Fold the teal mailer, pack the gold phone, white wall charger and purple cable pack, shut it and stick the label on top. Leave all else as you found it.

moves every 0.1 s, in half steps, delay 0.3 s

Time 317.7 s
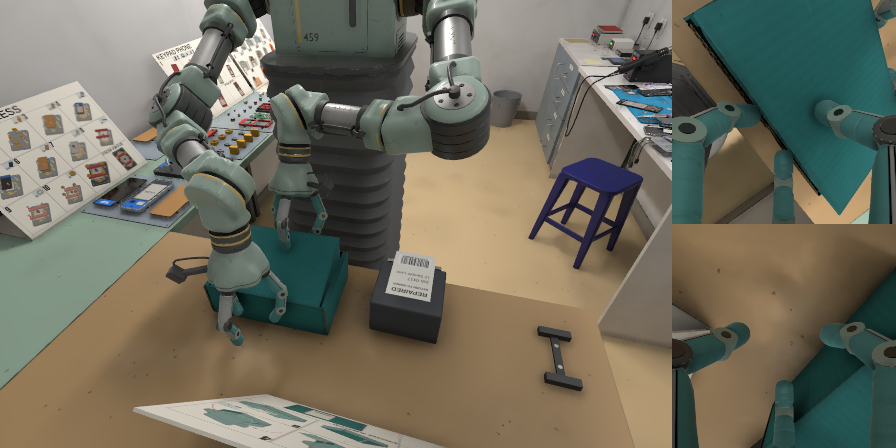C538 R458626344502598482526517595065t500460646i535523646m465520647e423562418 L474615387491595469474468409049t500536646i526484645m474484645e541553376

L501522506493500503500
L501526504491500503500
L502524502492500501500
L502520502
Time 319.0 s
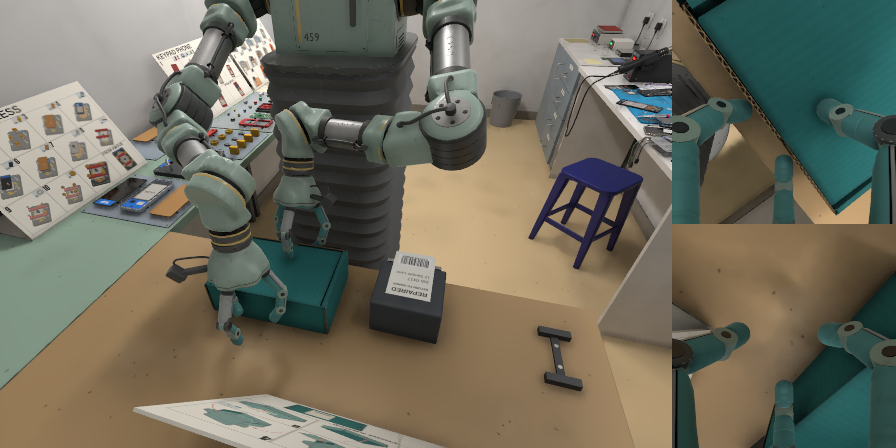C538 R458625344502598481526518595064t500460646i534521647m465520647e423562418 L474623389491594467475465410062t500539647i533481647m467481647e542559379

R475410516498508500500 L556426479493502507500
R469410529498516502500 L575436466485504514500
R461422536498520502500 L590454450476506520500
R466436535498520502500 L598470439469510527500
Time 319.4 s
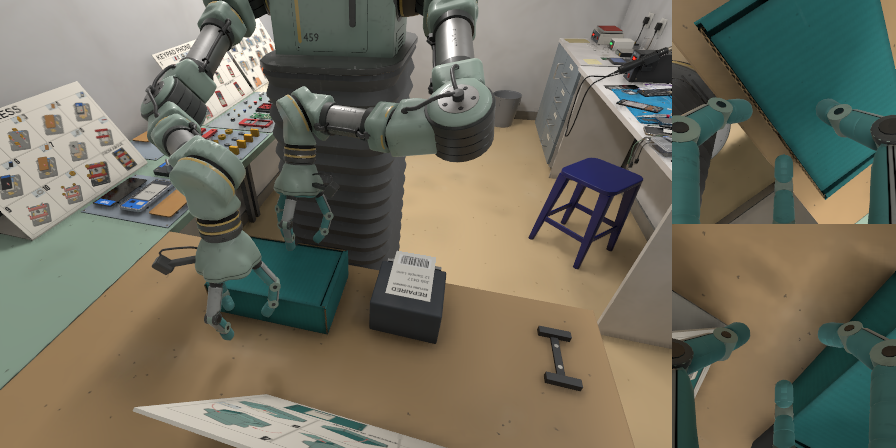C538 R456616342502598481527517595064t500460646i534521647m465520647e421558416 L477615388490594467475465410061t500539647i533481647m467481647e544553376

R478460525498514502500 L602480434464512530500
L603482432462514532500
R499496504 L603480432462514532500
L600480434460516530500
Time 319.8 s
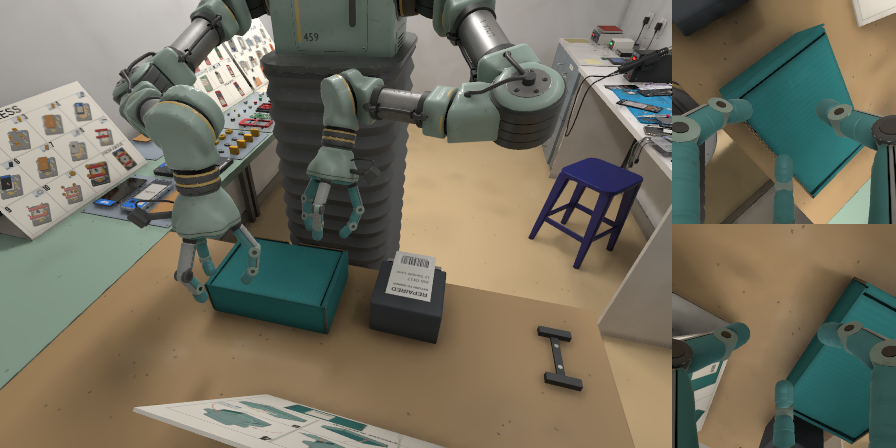C538 R449601348499598479537520591064t500460646i534521647m465520647e410552418 L492605378477587455476451416061t500539647i533481647m467481647e569550376

L592482438463518526500
L575486450468516521500
L546490469480512513500
L518494489
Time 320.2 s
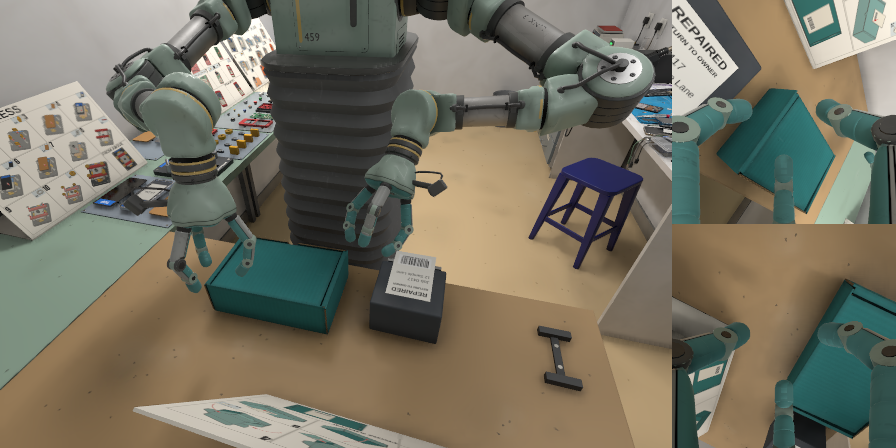C538 R448599349498598479539520590064t500460646i534521647m465520647e408551418 L511601364457567439482428433061t500539647i533481647m467481647e605548392

hold
hold
hold
hold
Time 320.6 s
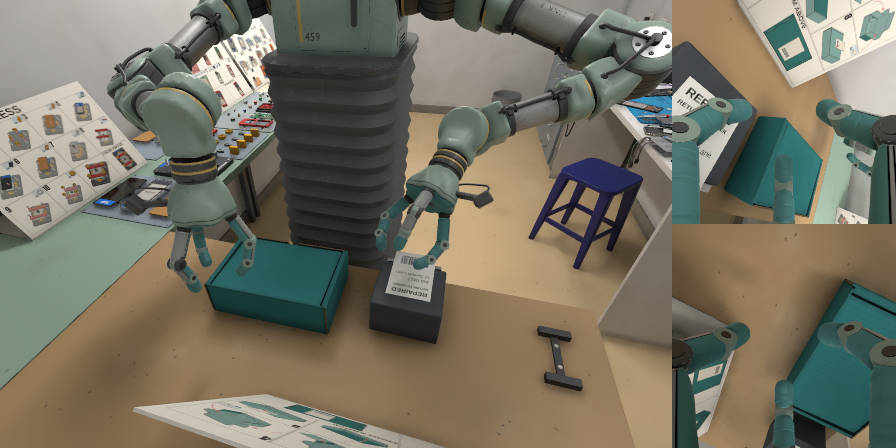C538 R448599349498598479539520590064t500460646i534521647m465520647e408551418 L522599357446553435485417446061t500539647i533481647m467481647e618543403

hold
R499496504
R497496504
R497496504
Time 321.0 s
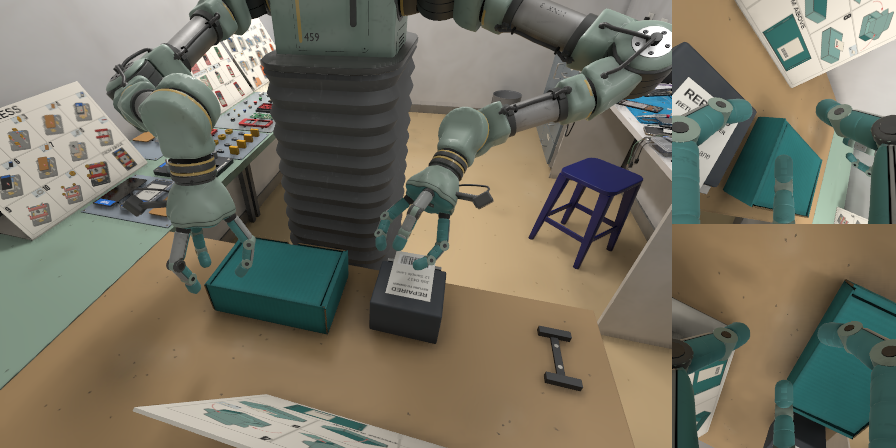C538 R448600349498598479539520590064t500460646i534521647m465520647e408551418 L522599357446553434485417446061t500539647i533481647m467481647e619543403

hold
hold
B496498500
B485494500
B471489501
